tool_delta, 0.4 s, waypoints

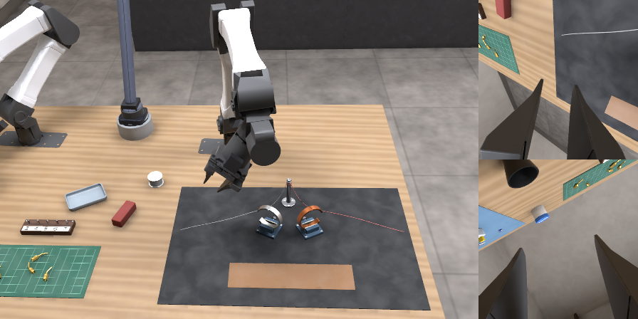R -688 752 967, 17 46 -87, 95 -32 2, 75. L -86 737 821, -58 79 -20, 81 53 -26, 32. Camera 870, -3 63 77, 100 4 0

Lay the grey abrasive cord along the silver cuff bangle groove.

L516497538492514547500
